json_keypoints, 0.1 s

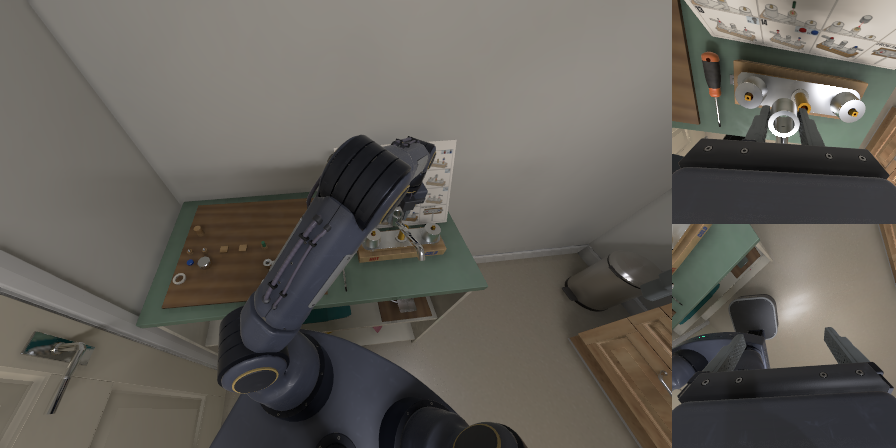R 332 -351 1286, 0 0 -100, 0 -100 0, 110. L 544 65 1026, 1 1 -100, 59 -81 0, 38. Base. Head 25 52. Camera 41 31 1584, 56 27 -78, 43 -90 0
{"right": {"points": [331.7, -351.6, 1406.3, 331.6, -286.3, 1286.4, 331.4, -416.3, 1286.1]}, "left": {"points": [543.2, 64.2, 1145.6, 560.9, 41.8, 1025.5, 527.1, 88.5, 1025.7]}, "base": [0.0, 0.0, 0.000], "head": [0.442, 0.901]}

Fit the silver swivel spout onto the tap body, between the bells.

{"right": {"points": [331.5, -351.4, 1406.3, 331.5, -286.3, 1286.4, 331.3, -416.3, 1286.2]}, "left": {"points": [554.3, 35.2, 1140.6, 560.8, 27.0, 1020.6, 549.8, 43.7, 1020.5]}}
